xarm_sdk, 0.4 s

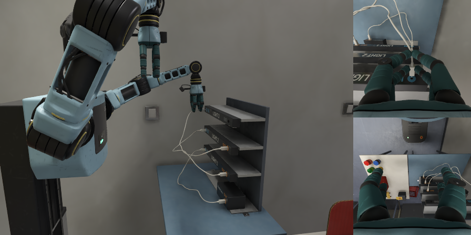R 281 -46 575, 0 0 -100, 0 100 0, 112, tips 19 -66 131, 19 66 131, -19 66 131, -19 -66 131. L 543 413 394, 5 0 -100, -2 100 0, 0, tips 19 6 132, 19 -8 132, -19 -11 131, -19 12 131. Base. Camera 264 -735 564, 14 97 -18, 99 -14 0
right.set_servo_cartesian([281.2, -46.1, 575.0, -179.9, -0.1, -180.0])
right.set_gripper_position(850)
right.move_thumb(18.6, -65.9, 131.1)
right.move_index(18.6, 65.7, 131.2)
right.move_middle(-18.6, 65.7, 131.2)
right.move_ring(-18.6, -65.7, 131.2)
left.set_servo_cartesian([542.9, 413.4, 393.7, -179.9, 3.0, -178.7])
left.set_gripper_position(0)
left.move_thumb(18.9, 5.8, 131.8)
left.move_index(18.6, -8.1, 132.0)
left.move_middle(-18.6, -10.9, 130.6)
left.move_ring(-18.6, 11.8, 130.6)
base.move(0.0, 0.0, 0.0)

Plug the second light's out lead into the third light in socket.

right.set_servo_cartesian([281.1, -46.3, 575.0, -179.9, -0.1, -180.0])
left.set_servo_cartesian([555.0, 412.6, 396.0, -179.9, 3.1, -178.7])
left.move_thumb(18.8, -17.2, 117.6)
left.move_index(18.6, 25.9, 109.6)
left.move_middle(-18.6, 18.9, 112.8)
left.move_ring(-18.6, -18.6, 112.8)
base.move(0.2, 0.0, 0.0)
